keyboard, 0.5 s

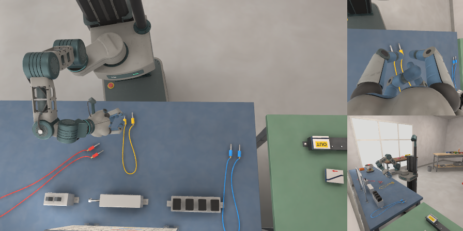R -298 1180 359, 50 77 39, 64 -2 -77, 20, tips 0 -20 158, 27 0 158, 0 20 158, 24 0 99. Base. Camera 1292, -5 95 30, 100 5 0

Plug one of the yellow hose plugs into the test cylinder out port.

> d17 f7 s13 k1 q20 j1 x1
